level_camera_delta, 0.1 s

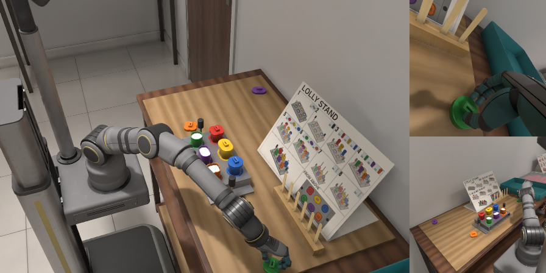R 184 1005 595, 0 100 0, 94 0 -34, 22, tips 13 23 104, 20 58 105, 5 58 105. Base. Camera 1046, 0 67 74, 100 0 0

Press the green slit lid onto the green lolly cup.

R500506500500500500502t500498500i500500500m500499500 B500500500
